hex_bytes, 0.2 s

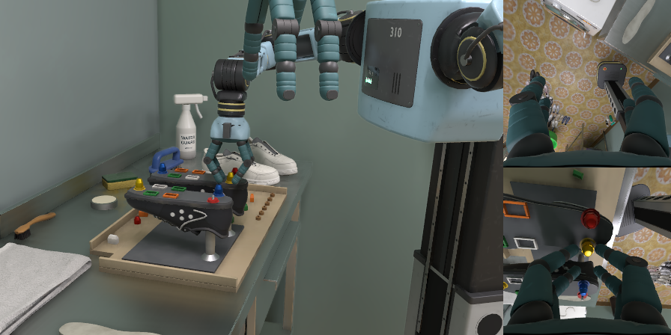R -39 340 1076, -1 100 -9, 99 0 -14, 21, tips 18 -19 131, 19 19 131, -19 18 131, -19 -18 131. L 33 52 485, 0 100 0, -23 0 97, 112, tips 19 66 131, 19 -66 131, -19 -66 131, -19 66 131. Base. Camera 1413, 1 28 96, 100 -3 0

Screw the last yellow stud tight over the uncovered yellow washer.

800800800800800800E6380183C8038007BE8018007BF80580083E801800800800800800800000800800800800800800800800800800800800800800800
